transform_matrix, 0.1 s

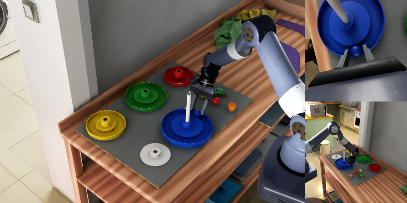R 523 -175 60, 7 41 -91, 99 -15 1, 43. Base. Camera 63 1135 1280, 35 -67 -65, -89 -46 0
matrix: 0.136 0.988 0.067 0.523 0.901 -0.151 0.406 -0.175 0.411 0.005 -0.911 0.060; gripper: 0.043
base: 0.000 0.000 0.000

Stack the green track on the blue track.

matrix: 0.241 0.963 0.124 0.536 0.860 -0.271 0.433 -0.176 0.451 0.002 -0.893 0.095; gripper: 0.046
